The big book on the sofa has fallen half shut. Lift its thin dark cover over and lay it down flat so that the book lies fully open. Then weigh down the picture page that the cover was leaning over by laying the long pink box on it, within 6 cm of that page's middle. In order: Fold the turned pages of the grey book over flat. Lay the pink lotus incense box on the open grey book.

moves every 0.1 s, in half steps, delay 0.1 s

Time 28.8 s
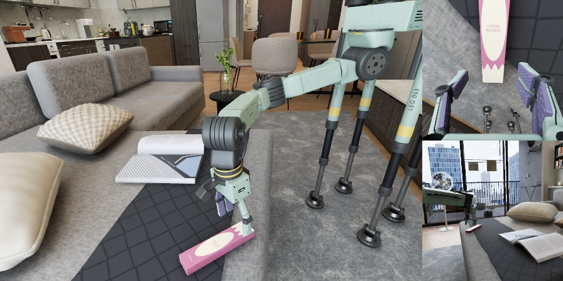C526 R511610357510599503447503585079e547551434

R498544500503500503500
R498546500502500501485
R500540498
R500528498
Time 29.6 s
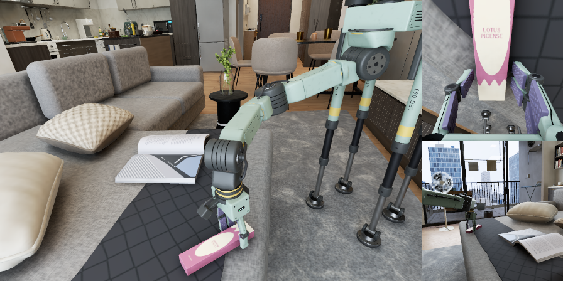C526 R511622357509599506447500585062e548555433

R500500500500500500460
R500500500500500500460
R500500500500500500460
R500500500500500500460
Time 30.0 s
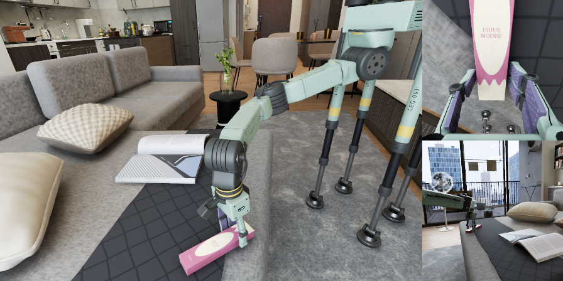C526 R511622357509599506447500585049e548555433

R500500500500500500490
R499496502500502500490
R494480510500502500490
R489460521500502500500
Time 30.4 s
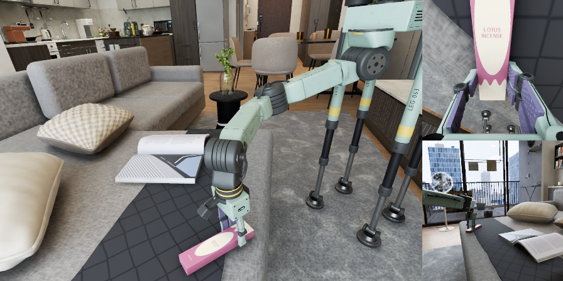C526 R511622357509599506448500585044e548555433

R480450544500508500500
R469452566500514500500
R466464571500516500500e486492557
R470474561502514500500e493498545
